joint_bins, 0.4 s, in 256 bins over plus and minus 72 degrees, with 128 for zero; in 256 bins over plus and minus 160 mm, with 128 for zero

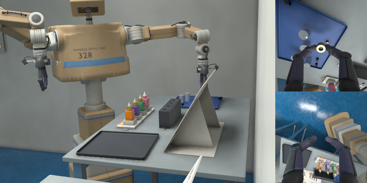R joints 140 54 -123 139 -75 25 14, 268 -325 1072, 0 0 -100, -92 40 0, 23, tips 0 -20 146, 0 20 146. L joints 107 75 -116 87 -79 4 -100, 325 555 946, 1 1 -100, 93 -37 1, 19, tips 0 17 146, 0 -18 146. Torso joints 556. Base. Camera 1822 -567 1357, -88 41 -21, 43 90 -5

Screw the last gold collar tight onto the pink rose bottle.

128 128 128 128 128 128 128 46 128 128 128 128 128 128 149 123 118 179 125 130 225 7 128 128 128 128 128 128 128 128 128 128
